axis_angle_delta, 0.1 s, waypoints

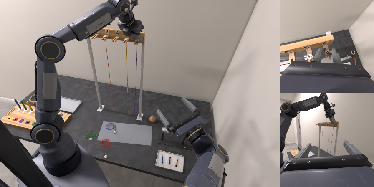R 482 -99 547, 12 98 17, 98 -15 16, 110. L 596 284 667, 56 19 -81, 32 -95 0, 33. Camera 92 -375 1001, 48 59 -65, 79 -61 3

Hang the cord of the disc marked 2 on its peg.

right position: 0.0 0.0 0.0; rotation: -0.41 -0.91 0.11 0.3
left position: -2.2 -1.6 0.2; rotation: -0.51 0.84 0.16 0.2
